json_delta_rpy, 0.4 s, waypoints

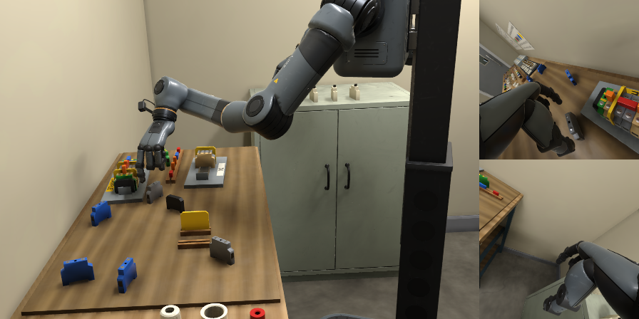R 418 -481 172, 0 -1 -100, 100 0 0, 47, tips 16 3 123, 27 89 125, 6 44 75, -13 40 67. L 569 297 91, 0 -1 -100, 4 -100 1, 48, tips 16 -2 123, 27 -90 125, 6 -44 75, -13 -40 67. Base. Camera -106 1371 546, 35 -88 -33, -93 -35 -5

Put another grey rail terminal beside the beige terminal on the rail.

{"right": {"position": {"x": 0.1, "y": 0.0, "z": -0.1}, "thumb": {"thumb_x": -0.1, "thumb_y": 0.3, "thumb_z": 0.0}, "index": {"index_x": 0.1, "index_y": -0.2, "index_z": 0.0}, "middle": {"middle_x": 0.0, "middle_y": 0.0, "middle_z": 0.1}, "ring": {"ring_x": -0.2, "ring_y": 0.0, "ring_z": 0.1}}, "left": {"position": {"x": -0.6, "y": 0.2, "z": -27.5}, "rotation": {"roll": 0.8, "pitch": -0.8, "yaw": 1.5}, "grip": 0.40, "thumb": {"thumb_x": 0.6, "thumb_y": -7.9, "thumb_z": 0.0}, "index": {"index_x": -0.2, "index_y": 5.7, "index_z": 0.0}, "middle": {"middle_x": 0.0, "middle_y": -0.3, "middle_z": -0.7}, "ring": {"ring_x": 0.0, "ring_y": 0.1, "ring_z": 0.4}}, "base": {"forward": 0.1, "left": 0.0, "turn_left": 0.0}}
